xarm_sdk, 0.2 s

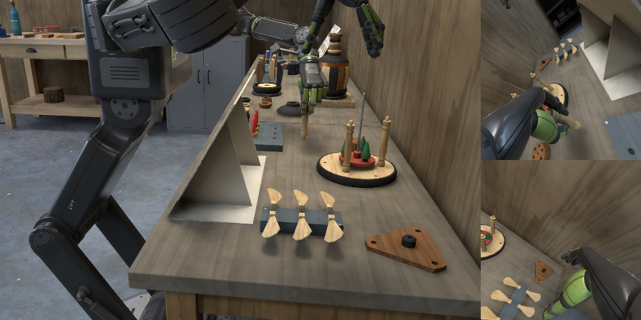R 448 -203 374, 0 0 -100, 100 0 0, 96, tips 15 -12 123, 21 106 124, 4 106 125, -13 107 122, -28 104 102. L 415 268 140, -1 0 -100, -24 97 1, 13, tips 15 -29 124, 24 -57 126, 6 -58 125, -10 -41 63, -22 -40 56. Base. Camera 362 -1007 464, -11 93 -36, 99 12 1
right.set_servo_cartesian([448.5, -202.8, 374.5, -179.8, 0.1, 89.9])
right.set_gripper_position(850)
right.move_thumb(14.9, -12.0, 123.1)
right.move_index(21.1, 105.7, 124.2)
right.move_middle(3.9, 106.3, 125.3)
right.move_ring(-12.5, 106.7, 121.6)
right.move_little(-28.1, 104.4, 102.2)
left.set_servo_cartesian([414.9, 267.7, 140.2, 179.6, -0.7, -166.2])
left.set_gripper_position(118)
left.move_thumb(14.9, -29.0, 124.5)
left.move_index(24.3, -56.5, 126.2)
left.move_middle(6.1, -58.2, 125.1)
left.move_ring(-9.9, -40.6, 62.6)
left.move_little(-21.6, -40.1, 56.4)
base.move(0.0, 0.0, 0.0)

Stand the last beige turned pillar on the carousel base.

right.set_servo_cartesian([448.2, -203.0, 374.9, -179.9, 0.0, 90.0])
left.set_servo_cartesian([453.4, 239.3, 141.1, 179.7, -0.5, -166.4])
left.set_gripper_position(0)
left.move_thumb(16.2, -33.1, 123.6)
left.move_index(23.6, -52.7, 125.2)
left.move_middle(6.1, -57.5, 124.8)
left.move_ring(-9.9, -40.6, 63.1)
left.move_little(-21.2, -39.6, 56.7)
base.move(0.0, 0.1, 0.0)
